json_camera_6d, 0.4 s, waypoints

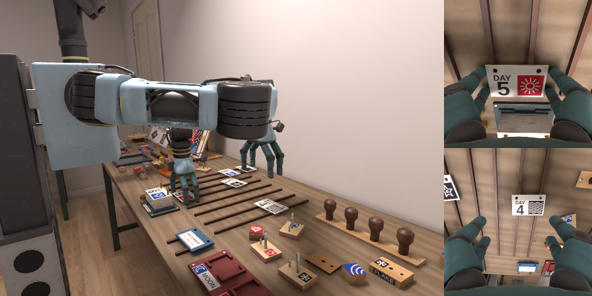R 116 59 778, 3 98 22, 59 16 -79, 94, tips 19 -55 131, 19 55 131, -19 55 131, -19 -55 131. L -126 157 885, 3 97 22, 52 18 -84, 94, tips 19 55 131, 19 -55 131, -19 -55 131, -19 55 131. Base. Camera 357, -4 -98 -22
{"right": {"position": [0.116, 0.059, 0.778], "rotation": [0.807, -0.154, 0.570, 0.590, 0.159, -0.792], "gripper": 0.094, "thumb": [0.019, -0.055, 0.131], "index": [0.019, 0.055, 0.131], "middle": [-0.019, 0.055, 0.131], "ring": [-0.019, -0.055, 0.131]}, "left": {"position": [-0.126, 0.157, 0.885], "rotation": [0.854, -0.143, 0.500, 0.519, 0.175, -0.836], "gripper": 0.094, "thumb": [0.019, 0.055, 0.131], "index": [0.019, -0.055, 0.131], "middle": [-0.019, -0.055, 0.131], "ring": [-0.019, 0.055, 0.131]}, "base": [0.000, 0.000, 0.000]}

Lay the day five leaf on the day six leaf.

{"right": {"position": [0.116, 0.059, 0.778], "rotation": [0.807, -0.154, 0.570, 0.590, 0.158, -0.792], "gripper": 0.094, "thumb": [0.019, -0.056, 0.131], "index": [0.019, 0.054, 0.131], "middle": [-0.019, 0.055, 0.131], "ring": [-0.019, -0.055, 0.131]}, "left": {"position": [-0.125, 0.159, 0.887], "rotation": [0.854, -0.145, 0.500, 0.519, 0.173, -0.837], "gripper": 0.072, "thumb": [0.019, 0.049, 0.131], "index": [0.019, -0.049, 0.131], "middle": [-0.019, -0.049, 0.131], "ring": [-0.019, 0.049, 0.131]}, "base": [0.000, 0.000, 0.000]}
